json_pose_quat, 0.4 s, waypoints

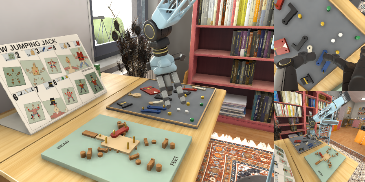R 570 -241 83, -20 -9 -98, 7 99 -11, 18, tips 0 -22 158, 30 124 157, 0 20 160, -30 124 158. Base. Camera 931 579 421, -25 -90 -35, -96 28 -1
{"arm": {"position": [0.570, -0.241, 0.083], "rotation": [0.096, -0.041, -0.993, 0.051], "gripper": 0.018, "thumb": [0.000, -0.022, 0.158], "index": [0.030, 0.124, 0.157], "middle": [0.000, 0.020, 0.160], "ring": [-0.030, 0.124, 0.158]}, "base": [0.000, 0.000, 0.000]}

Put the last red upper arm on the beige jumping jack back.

{"arm": {"position": [0.441, -0.339, 0.074], "rotation": [0.036, -0.205, -0.978, 0.027], "index": [0.030, 0.125, 0.156]}}
